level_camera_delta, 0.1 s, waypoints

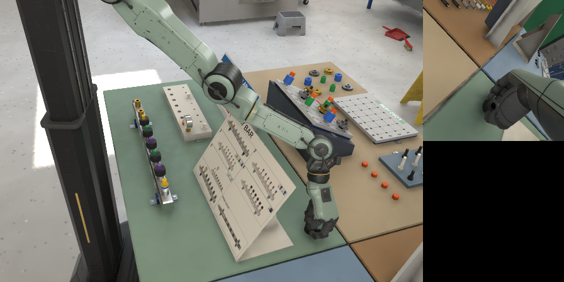R 349 949 803, -22 97 9, 35 17 -92, 28, tips 19 31 149, 31 78 150, 8 79 150, -13 49 70. Base. Camera 977, 2 61 79, 100 -3 0

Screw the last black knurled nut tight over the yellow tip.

R499473489500499499486t503531490i498485495m499484494r500501498 B500500500
